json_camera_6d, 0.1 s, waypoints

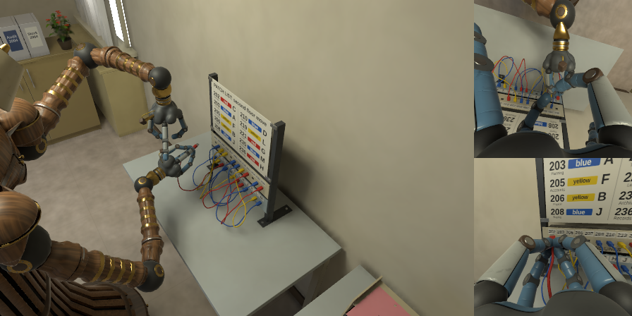R -224 -38 1586, 67 -56 49, 56 81 17, 2, tips 0 -10 178, 11 0 177, 1 11 178, -12 0 178. L -289 -83 1397, -2 76 65, -100 4 -7, 20, tips 0 20 163, 146 0 158, -1 -20 162, -145 0 158. Base. Camera 2049, 2 -76 -65
{"right": {"position": [-0.224, -0.038, 1.586], "rotation": [0.491, -0.158, -0.857, 0.559, 0.811, 0.171], "gripper": 0.002, "thumb": [0.000, -0.010, 0.178], "index": [0.011, 0.000, 0.177], "middle": [0.001, 0.011, 0.178], "ring": [-0.012, 0.000, 0.178]}, "left": {"position": [-0.289, -0.083, 1.397], "rotation": [0.075, 0.654, -0.753, -0.997, 0.037, -0.066], "gripper": 0.020, "thumb": [0.000, 0.020, 0.163], "index": [0.146, 0.000, 0.158], "middle": [-0.001, -0.020, 0.162], "ring": [-0.145, 0.000, 0.158]}, "base": [0.000, 0.000, 0.000]}

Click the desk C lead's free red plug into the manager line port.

{"right": {"position": [-0.206, -0.057, 1.632], "rotation": [0.436, -0.155, -0.887, 0.445, 0.894, 0.062], "gripper": 0.000, "thumb": [0.000, 0.003, 0.170], "index": [-0.007, 0.000, 0.166], "middle": [0.000, -0.009, 0.165], "ring": [0.008, 0.000, 0.165]}, "left": {"position": [-0.290, -0.083, 1.395], "rotation": [0.083, 0.654, -0.752, -0.996, 0.043, -0.073], "gripper": 0.019, "thumb": [0.000, 0.020, 0.163], "index": [0.146, 0.000, 0.158], "middle": [-0.001, -0.020, 0.163], "ring": [-0.145, 0.000, 0.158]}, "base": [0.000, 0.000, 0.001]}
